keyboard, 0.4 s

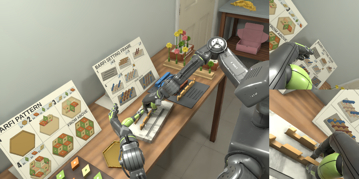R 20 884 993, -3 100 2, -87 -4 49, 0, tips 15 36 124, 16 56 126, 7 45 63, -10 43 56, -22 42 51. L -67 640 747, 41 -11 91, 90 -9 -42, 96, tips 15 12 123, 21 -106 124, 4 -106 125, -13 -107 122, -28 -104 102. Base. Camera 932, -4 59 81, 100 7 0

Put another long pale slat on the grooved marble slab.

R> r21 w1 z6 thumb -1 -10 2 index -1 10 2
